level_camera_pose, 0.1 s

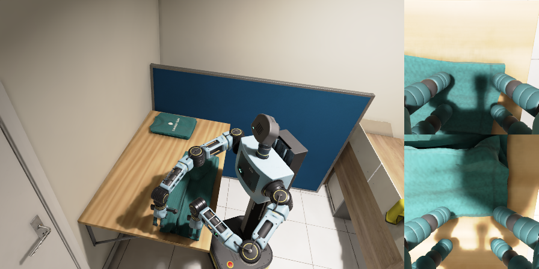R -127 1214 747, 0 100 0, -18 0 -98, 40, tips 19 -28 131, 19 28 131, -19 28 131, -19 -28 131. L 61 1221 699, 0 100 0, -19 0 -98, 39, tips 18 28 131, 19 -28 131, -19 -28 131, -19 28 131. Base. Camera 1259, 5 62 78, 100 -8 0
R468803437500600500482500402040t500500500i500500500m500500500r500500500 L515805425500600500481500402039t500500500i500500500m500500500r500500500 B500500500

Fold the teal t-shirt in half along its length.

R469806436500600500481500402040 L514807424500600500481500402039
